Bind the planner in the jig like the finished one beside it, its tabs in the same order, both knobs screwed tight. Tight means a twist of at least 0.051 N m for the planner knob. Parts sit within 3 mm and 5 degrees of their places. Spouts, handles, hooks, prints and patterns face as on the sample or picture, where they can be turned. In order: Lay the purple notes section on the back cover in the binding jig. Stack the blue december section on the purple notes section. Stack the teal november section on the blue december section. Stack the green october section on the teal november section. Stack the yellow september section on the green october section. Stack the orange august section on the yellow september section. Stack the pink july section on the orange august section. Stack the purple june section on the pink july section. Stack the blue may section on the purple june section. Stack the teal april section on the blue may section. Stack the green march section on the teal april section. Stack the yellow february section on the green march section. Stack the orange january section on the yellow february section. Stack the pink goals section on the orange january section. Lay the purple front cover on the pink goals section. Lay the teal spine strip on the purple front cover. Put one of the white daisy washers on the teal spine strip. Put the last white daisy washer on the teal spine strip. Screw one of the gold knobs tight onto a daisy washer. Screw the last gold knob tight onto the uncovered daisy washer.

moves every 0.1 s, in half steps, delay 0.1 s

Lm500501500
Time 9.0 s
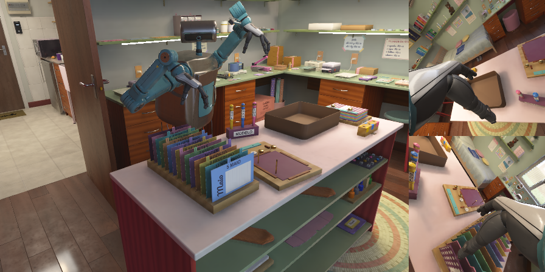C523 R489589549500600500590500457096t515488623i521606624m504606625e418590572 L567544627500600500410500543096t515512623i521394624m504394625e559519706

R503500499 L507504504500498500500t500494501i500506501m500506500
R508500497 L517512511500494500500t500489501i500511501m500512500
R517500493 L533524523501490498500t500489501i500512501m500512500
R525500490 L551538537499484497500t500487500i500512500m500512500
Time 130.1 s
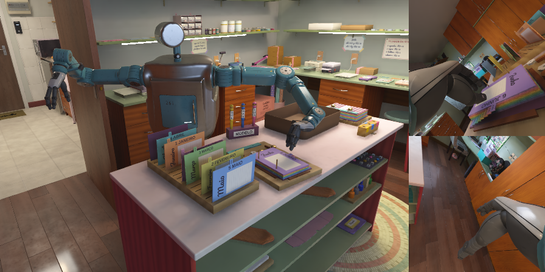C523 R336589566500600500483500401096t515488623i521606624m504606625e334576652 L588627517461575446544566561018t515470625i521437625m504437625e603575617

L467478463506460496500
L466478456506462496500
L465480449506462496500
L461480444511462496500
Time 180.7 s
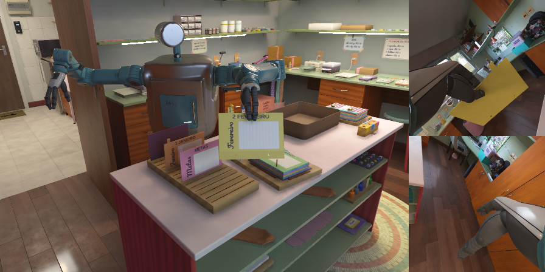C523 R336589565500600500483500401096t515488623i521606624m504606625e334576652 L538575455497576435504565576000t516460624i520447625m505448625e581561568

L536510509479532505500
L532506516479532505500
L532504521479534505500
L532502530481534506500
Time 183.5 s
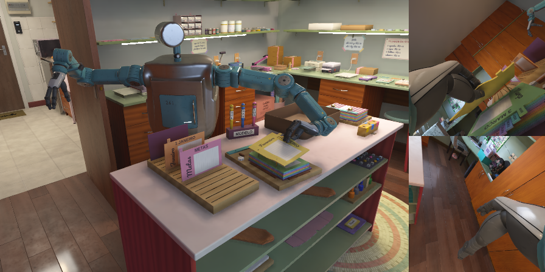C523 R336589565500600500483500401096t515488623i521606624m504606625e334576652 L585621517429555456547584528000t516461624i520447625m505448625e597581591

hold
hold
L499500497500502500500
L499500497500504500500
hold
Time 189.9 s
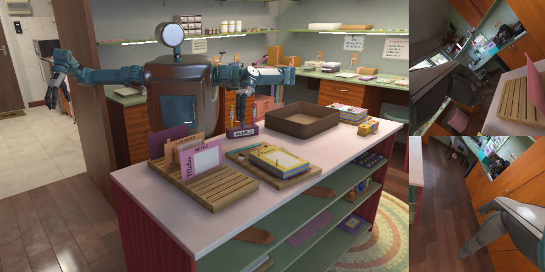C523 R336589565500600500483500401096t515488623i521606624m504606625e334576652 L531588505492590457514544589018t515470624i522437625m505437625e596562589

L425456498529474497500e423390416
L422466508526472497500e415404428
L419480515522470500500e408418438
L419492519520468501500e405430445
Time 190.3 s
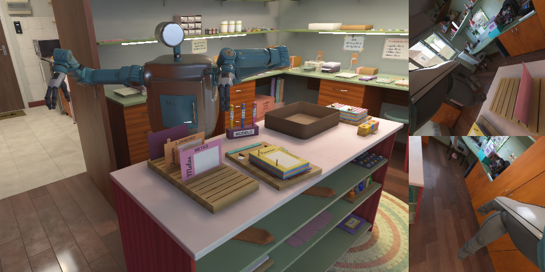C523 R336589565500600500483500401096t515488623i521606624m504606625e334576652 L513580507501597477493523597018t515470624i522437625m505437625e578541573

L418506524515466501500e400444449
L420524525513464502500e400458454
L423538524508464502500
L427546521504462502500e394480462
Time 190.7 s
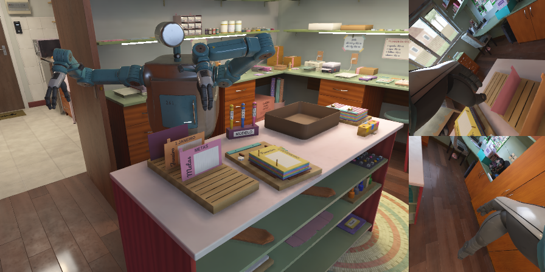C523 R336589565500600500483500401096t515488623i521606624m504606625e334576652 L498583512505599487470514594018t515470624i522437625m505437625e556531562

L433554518501462503500e391490467
L437560513501464503500e395504469
L447566507502468501500
L461568503500474500500
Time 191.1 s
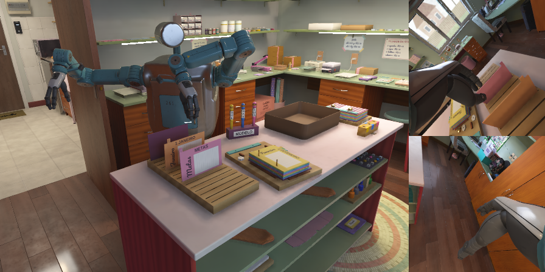C523 R336589565500600500483500401096t515488623i521606624m504606625e334576652 L483597515507599491443512581018t515470624i522437625m505437625e534532555

L477570502498484499500
L488568501
L496562498500498500500
L501554498
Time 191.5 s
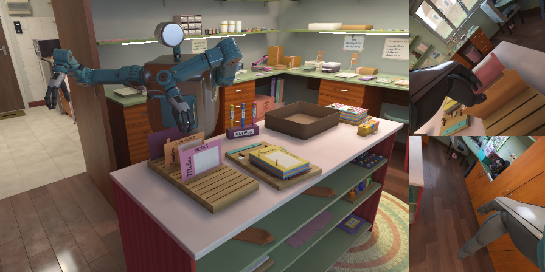C523 R336589565500600500483500401096t515488623i521606624m504606625e334576652 L479610516508599490437513577018t515470624i522437625m505437625e526540551

L501538498
L503522499
L502510501
hold
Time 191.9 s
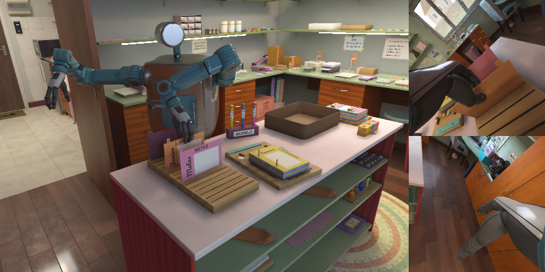C523 R336589565500600500483500401096t515488623i521606624m504606625e334576652 L480617515508599491437513576018t515470624i522437625m505437625e525543549

L500500500
hold
Lt500496500i500504500m500505500
hold
Lt500496500i500505500m500505500
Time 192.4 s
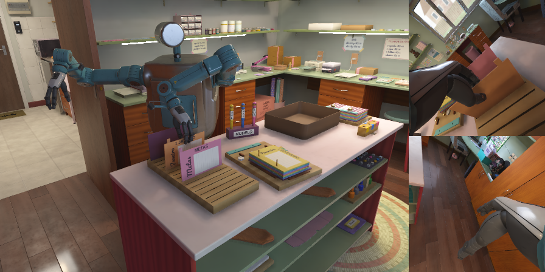C523 R336589565500600500483500401096t515488623i521606624m504606625e334576652 L480617515508599491437512577012t515467624i522439625m505440625e525543549

Lt500496500i500505500m500505500
Lt500496500i500505500m500505500
Li500505500m500505500
Lt500496500i500505500m500505500
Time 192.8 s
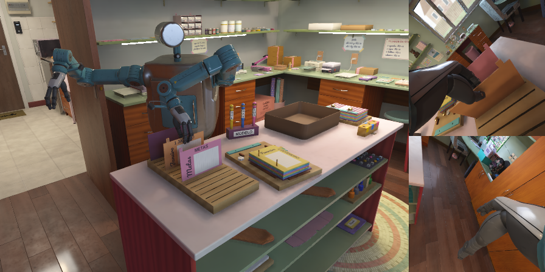C523 R336589565500600500483500401096t515488623i521606624m504606625e334576652 L480617515508599491437512577002t516463624i522445626m505446626e525543549

Lt500496500i500505500
Lt500499499i499501499m500501499
Lt500495498i499503498m500502498
Lt501490496i499505497m500503497
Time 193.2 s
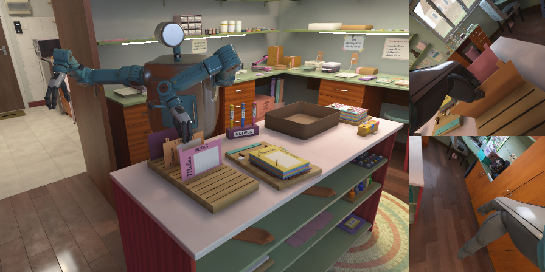C523 R336589565500600500483500401096t515488623i521606624m504606625e334576652 L480617515508599491437512577000t515463624i521447625m505447625e525543549

Lt501488496i499506497
L500494500
L500480500t501490497m500504499
L500458500i500506498
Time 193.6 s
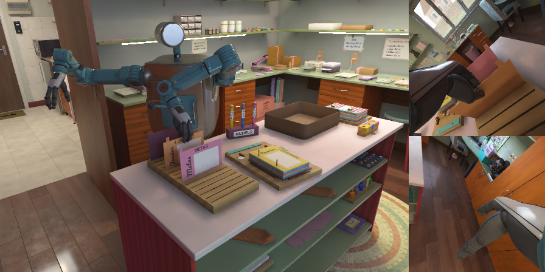C523 R336589565500600500483500401096t515488623i521606624m504606625e334576652 L480615515508599491437512577000t515461624i520447625m504447625e526542550

L500428500
L500404500
L500392500
L500390500e511452530
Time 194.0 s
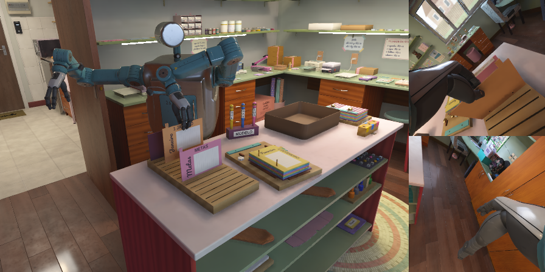C523 R336589565500600500483500401096t515488623i521606624m504606625e334576652 L480596515508599491437512577000t515461624i521447625m504448625e529534554

L500394500e502440541
L503402495498502499500e502444541
L509420487496506498500e508464529
L518442473494514495500e520482517
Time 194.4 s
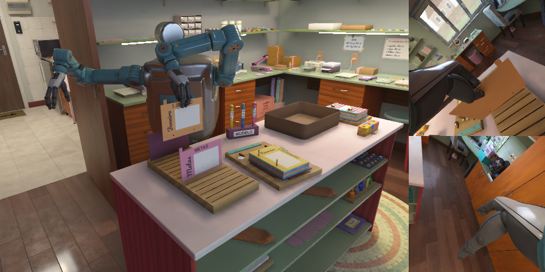C523 R336589566500600500483500401096t515488623i521606624m504606625e334575652 L481575514508599489438514578000t515461624i521447625m504448625e530523561

L531462457488522492500e537492512
L540474447485526490500e550506503
L546482440482530491500e562516498
L549490438482532491500
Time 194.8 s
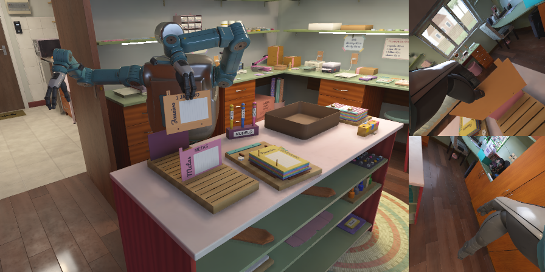C523 R336589565500600500483500401096t515488623i521606624m504606625e334576652 L490568501512596476458527587000t516461624i521447625m504448625e540524562

L553496439481532493500
L555502440480532495500
L556508439479532494500
L558512439479532494500e575538511
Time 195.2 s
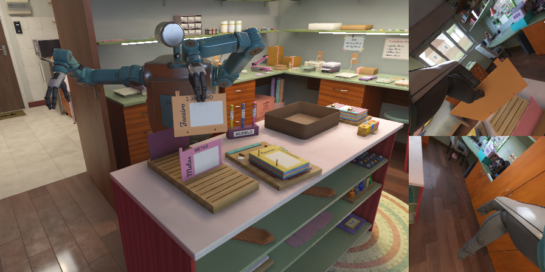C523 R336589565500600500483500401096t515488623i521606624m504606625e334576652 L500569489509592461478540589000t516461624i521447625m504448625e556530563

L560514443479530496500e575542516
L563516447478530500500e575548520
L564518449478532500500
L563518456478532500500
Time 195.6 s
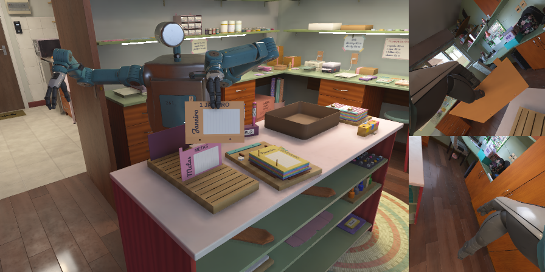C523 R336589565500600500483500401096t515488623i521606624m504606625e334576652 L513572476500584446500554584000t516461624i521447625m504448625e572541567

L562514462477530502500
L561512468478532504500
L560510474479532505500t500491497m500504498
L560508483479532505500
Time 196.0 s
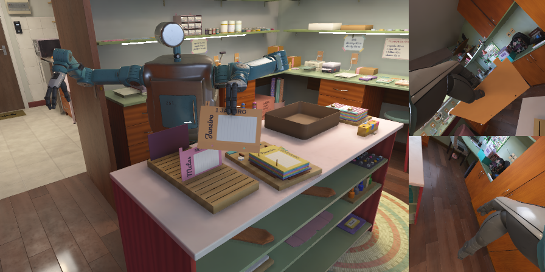C523 R336589565500600500483500401096t515488623i521606624m504606625e334576652 L526574469485574435517567572000t515461624i521447625m504448625e584553574

L557504493479532507500
L557500502480534508500
L555500510482534509500
L554502518484534510500
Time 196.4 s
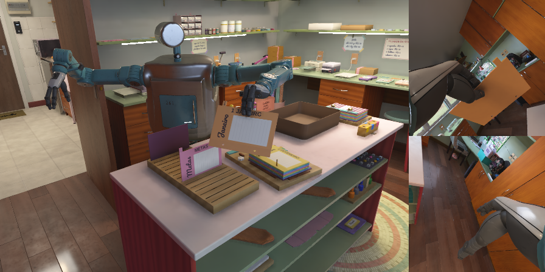C523 R336589565500600500483500401096t515488623i521606624m504606625e334576652 L538574468465563431529578556000t515461624i521447625m504448625e591562580

Re502500501 L554504527486534511500e516540522
L555506537485534512500e514536521
L556516549487536512500
L556518558487534512500
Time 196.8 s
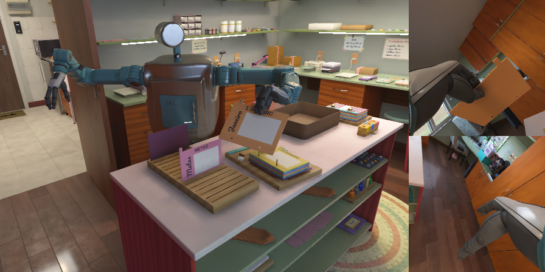C523 R336589565500600500483500401096t515488623i521606624m504606625e334575652 L549576476443552436535585539000t515461624i521447625m504448625e594569585

L559532566490532511500
L560542571491530509500
L558552572494526508500
L554560570496520507500
